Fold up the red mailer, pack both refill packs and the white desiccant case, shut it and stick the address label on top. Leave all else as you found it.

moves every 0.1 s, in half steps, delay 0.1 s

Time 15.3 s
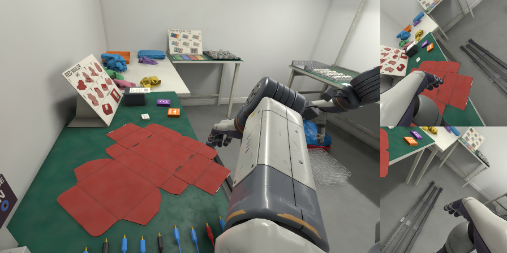C531 R601580387500600500477500597096t515488623i521606624m504606625r487607622l472604602e685532392 L531579348500600500523500403096t515512623i521394624m504394625r487393622l472396602e512542246

hold
R500496500 L500496500
R500488500e500488500 L500488500e500488500
R500474500e500474500 L500474500e500474500
R500462500e500460500 L500462500e500460500
R500452500e500454500 L500450500e500456500
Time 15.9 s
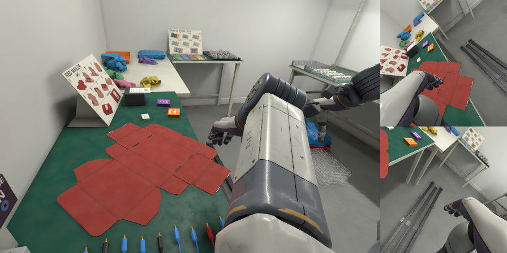C531 R601578387500600500477500597096t515488623i521606624m504606625r487607622l472604602e685530392 L531576348500600500523500403096t515512623i521394624m504394625r487393622l472396602e512540246

R500444500e502448498 L500442500e498456502
R500448500e500454500 L500450500e498458502
R500450500e500452500 L500454500e498454500
R500452500e500452500 L500452500e500450500
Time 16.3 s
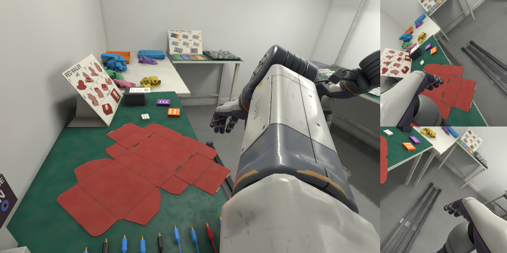C531 R601568387500600500477500597096t515488623i521606624m504606625r487607622l472604602e685521392 L531566348500600500523500403096t515512623i521394624m504394625r487393622l472396602e511532246

R500454500e500452500 L500452500e500450500
R500452500e500452500 L500450500e500452500
R500454500e500454500 L500454500e500452500
R500452500e500452500 L500454500e500452500
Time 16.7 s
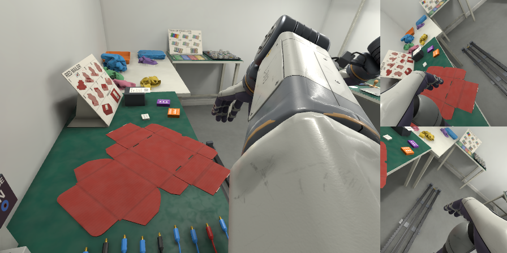C531 R601559387500600500477500597096t515488623i521606624m504606625r487607622l472604602e685512392 L531557348500600500523500403096t515512623i521394624m504394625r487393622l472396602e511522246

R500452500e500452500 L500454500e500452500
R500452500e500452500 L500452500e500452500
R500454500e500454500 L500452500e500452500
R500454500e500454500 L500454500e500454500
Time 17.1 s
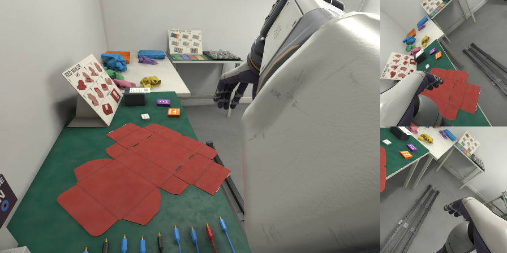C531 R601549387500600500477500597096t515488623i521606624m504606625r487607622l472604602e685502392 L531548348500600500523500403096t515512623i521394624m504394625r487393622l472396602e511513246

R500454500e500454500 L500454500e500454500
R500456500e500454500 L500456500e500454500
R500462500e500458502 L500462500e502452498
R500474500e500466502 L500474500e503458495
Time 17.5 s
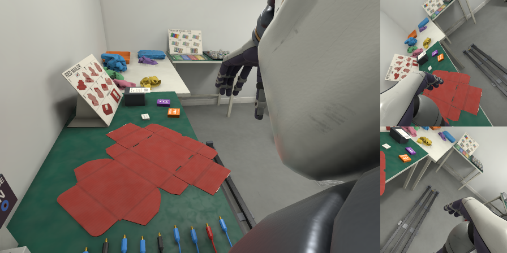C531 R601541387500600500477500597096t515488623i521606624m504606625r487607622l472604602e685494392 L531539348500600500523500403096t515512623i521394624m504394625r487393622l472396602e511504246

R500486500 L500486500
L500496500
hold
hold
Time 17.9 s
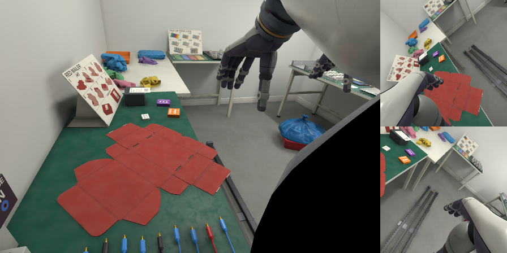C531 R601537387500600500477500597096t515488623i521606624m504606625r487607622l472604602e685489392 L531536348500600500523500403096t515512623i521394624m504394625r487393622l472396602e512499246

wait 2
B501500501
B503500505
B508500511
B513500517
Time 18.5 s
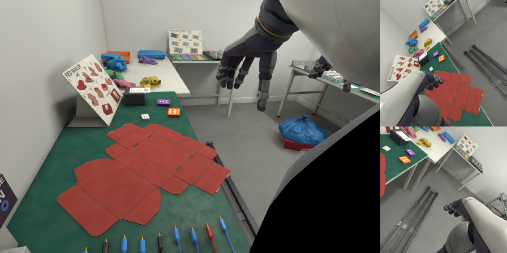C531 R601537387500600500477500597096t515488623i521606624m504606625r487607622l472604602e685489393 L531535348500600500523500403096t515512623i521394624m504394625r487393622l472396602e512499246

B517500523
B522499530
B527499536
B532498542
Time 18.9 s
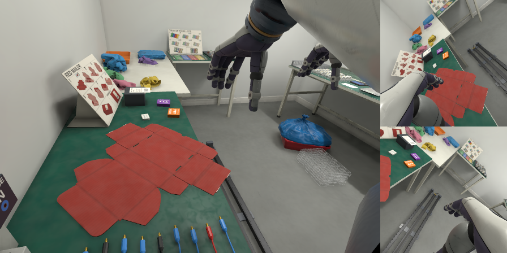C531 R593537391500600500471500596096t515488623i521606624m504606625r487607622l472604602e676489402 L525536347500600500529500404096t515512623i521394624m504394625r487393622l472396602e513499244

B536497547
B541495552
B545493557
B549490562
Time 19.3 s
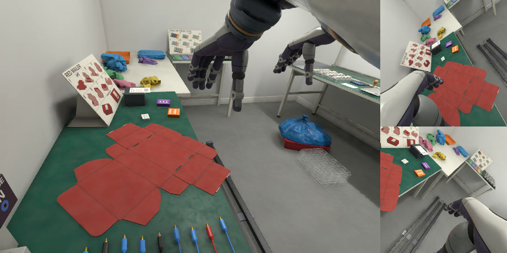C531 R576537397500600500458500591096t515488623i521606624m504606625r487607622l472604602e657489420 L515535345500600500542500409096t515512623i521394624m504394625r487393622l472396602e517499241

B553487567
B557483570
B560479574
B562475578
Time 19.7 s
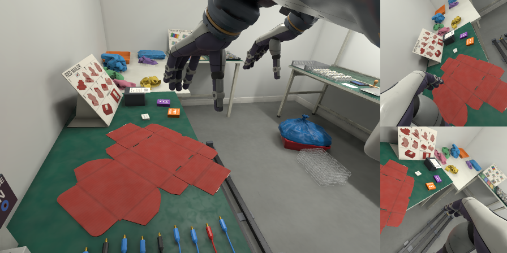C531 R552537407500600500440500580096t515488623i521606624m504606625r487607622l472604602e622489449 L503535343500600500560500420096t515512623i521394624m504394625r487393622l472396602e529499242

B563470581
B564465584
B563461586
B561457586
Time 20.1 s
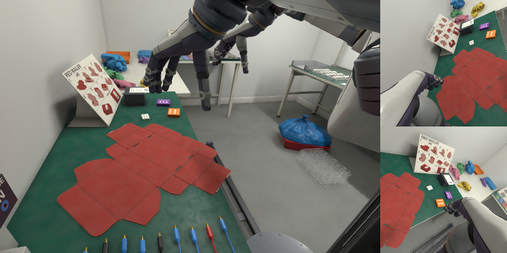C531 R529537414500600500423500564096t515488623i521606624m504606625r487607622l472604602e588489472 L496536341500600500577500436096t515512623i521394624m504394625r487393622l472396602e546499249

B559452589
B556448589
B552445590
B548443590
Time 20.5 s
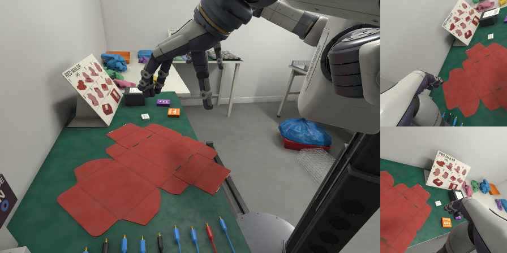C531 R512537418501600500411500545096t515488623i521606624m504606625r487607622l472604602e561489486 L497536340500600500589500455096t515512623i521394624m504394625r487393622l472396602e563499259

B542443589
B536443588
B531443587
B526444586
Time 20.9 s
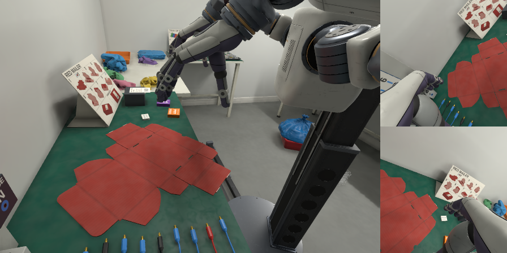C531 R499537419501600500402501517096t515488623i521606624m504606625r487607622l472604602e523489498 L507536339500600500598500483096t515512623i521394624m504394625r487393622l472396602e597499283

B521446583
B516450580
B512453578
B508458574
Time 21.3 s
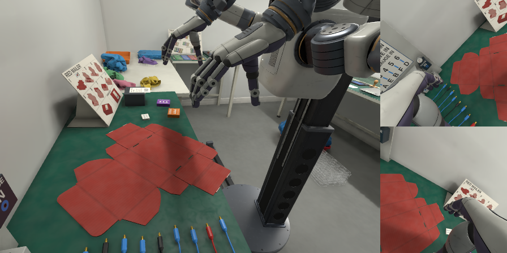C531 R496537416500600500400500496096t515488623i521606624m504606625r487607622l472604602e507489498 L521535339500600500600500504096t515512623i521394624m504394625r487393622l472396602e618499300

B506461571
B503466566
B501470561
B500474557
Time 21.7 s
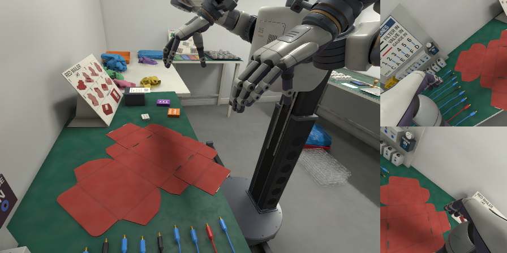C531 R500537408500600500404500474096t515488623i521606624m504606625r487607622l472604602e490489491 L541535340500600500596500526096t515512623i521394624m504394625r487393622l472396602e647499326

B499478551
B498482546
B498485541
B498487536
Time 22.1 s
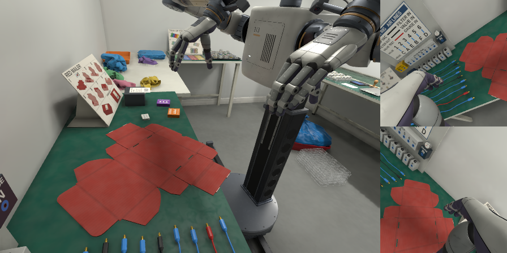C531 R504537403500600500408500461096t515488623i521606624m504606625r487607622l472604602e485489485 L554535340500600500592500539096t515512623i521394624m504394625r487393622l472396602e659499338

B498490530
B498493523
B499495517
B499497511
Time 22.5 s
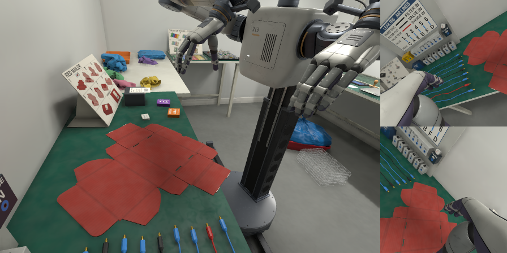C531 R510537399500600500412500453096t515488623i521606624m504606625r487607622l472604602e482489478 L565535341500600500588500547096t515512623i521394624m504394625r487393622l472396602e670499349

hold
hold
hold
hold
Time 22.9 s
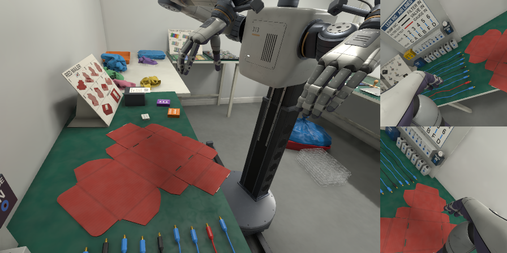C531 R511537398500600500413500452096t515488623i521606624m504606625r487607622l472604602e482489477 L567535341500600500588500548096t515512623i521394624m504394625r487393622l472396602e671499350

hold
R504504499499500496500
R512508499497502488500
R520514498493504477500e492512510
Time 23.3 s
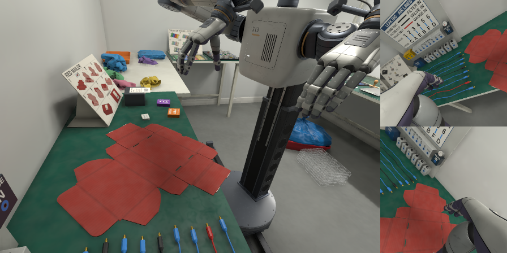C531 R511538398502600500412501452096t515488623i521606624m504606625r487607622l472604602e482490477 L567536341500600500588500548096t515512623i521394624m504394625r487393622l472396602e671499350

R528518498491508467500e489516515
R538522498489510457500e486520519
R549522498487514448500e484528522
R556516496486518436500e482534529
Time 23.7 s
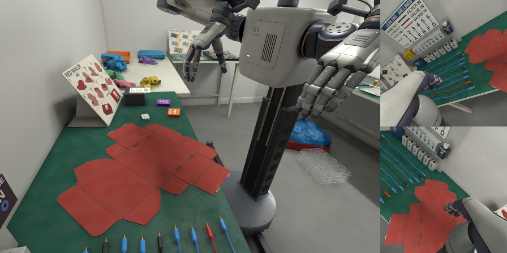C531 R518541397524597493412519456096t515488623i521606624m504606625r487607622l472604602e480494480 L567536341500600500588500548096t515512623i521394624m504394625r487393622l472396602e671499350

R562508495486522425500e479544533
R566496494486528417500e479548535
R566482494486536409500e479548544
R562466493490542398500e480552549
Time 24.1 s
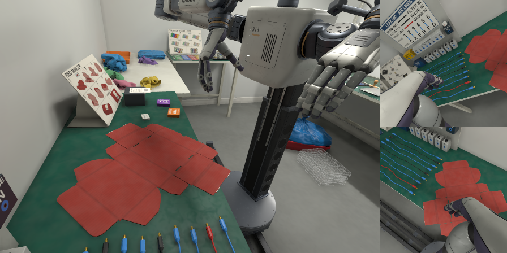C531 R532541395565573477425556466096t515488623i521606624m504606625r487607622l472604602e476502487 L567535341500600500588500548096t515512623i521394624m504394625r487393622l472396602e671499350

R551448491494548389500e482558551
R534430488498552380500e485564554
R509418486503558374500e486566558
R478410484508560369500e490566568
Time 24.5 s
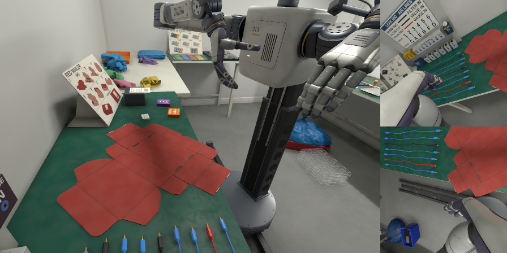C531 R541531393586521453466592479096t515488623i521606624m504606625r487607622l472604602e473510494 L567535341500600500588500548096t515512623i521394624m504394625r487393622l472396602e671498350

R446408485513562362500e497568568
R412414489515562355500e501566571
R380432494519562353500
R351458502520562350500
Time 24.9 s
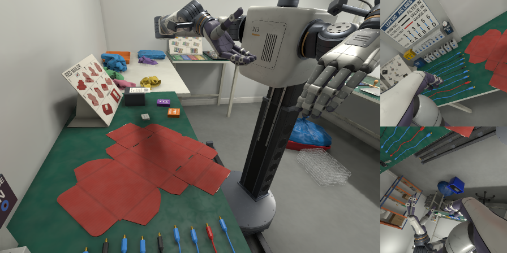C531 R532511389549461422545588484096t515488623i521606624m504606625r487607622l472604602e472522507 L567535341500600500588500548096t515512623i521394624m504394625r487393622l472396602e671499350

R329488515520560348500
R316520528520560348500
R313552543518562349500
R319582560515562353500
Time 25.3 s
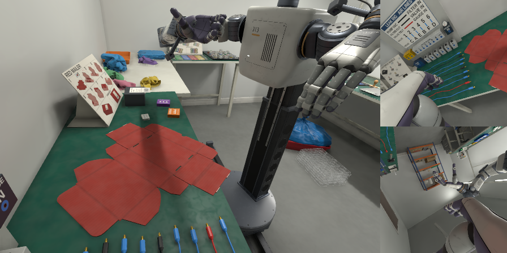C531 R493508391461470413590507458096t515488623i521606624m504606625r487607622l472604602e476534525 L567536341500600500588500548096t515512623i521394624m504394625r487393622l472396602e671499350

R335610577512564358500
R355632593509566365500
R378644607507568374500e533524566
R405652617507570382500
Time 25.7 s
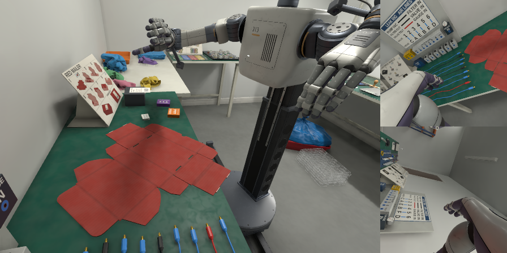C531 R461532408428532438539445426096t515488623i521606624m504606625r487607622l472604602e482541539 L567536341500600500588500548096t515512623i521394624m504394625r487393622l472396602e671499350

R431650624507570392500
R456644626509568402500
R476634626509566412500
R494620622512564422500
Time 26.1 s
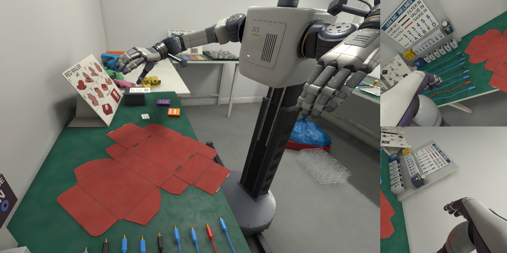C531 R449562432448580470463447423096t515488623i521606624m504606625r487607622l472604602e488543550 L567535341500600500588500548096t515512623i521394624m504394625r487393622l472396602e671499350

R509604615512560434500
R519586604512554444500
R524572593512548452500
R523558579512542461500
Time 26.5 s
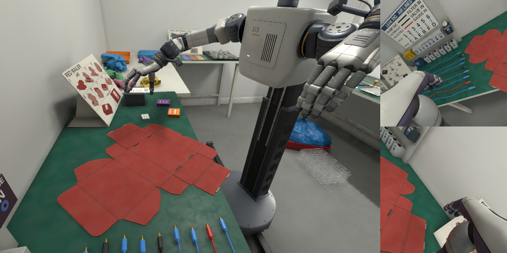C531 R452582455479597490420477444096t515488623i521606624m504606625r487607622l472604602e493542557 L567536341500600500588500548096t515512623i521394624m504394625r487393622l472396602e671499350

R522544565512534469500
R519532549509526477500
R514520534507516484500
R508510519504508491500
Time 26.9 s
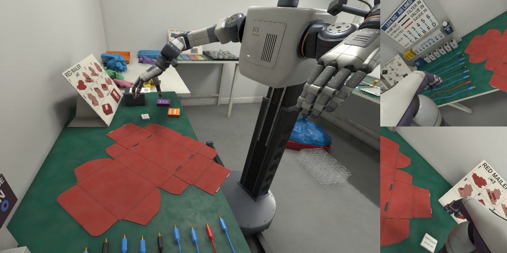C531 R457590466496600498408496460096t515488623i521606624m504606625r487607622l472604602e495541560 L567536341500600500588500548096t515512623i521394624m504394625r487393622l472396602e671499350

hold
hold
hold
R490526500t500509501i500491501m500490500r500491500l500493504
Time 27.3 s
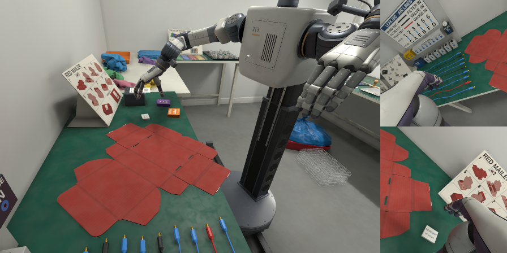C531 R458591468500600500407500464096t515488623i521606624m504606625r487607622l472604602e495541560 L567536341500600500588500548096t515512623i521394624m504394625r487393622l472396602e671499350

R479556505t500512501i500488501m500488500r500488500l500491505
R471582506t500514501i500487500m500488500r500488500l501491504
R467590507500502502500t500512500i500489500m500488500r500488500l501490504
R471590506t500512500i500488500m500488500r500488500l500492502
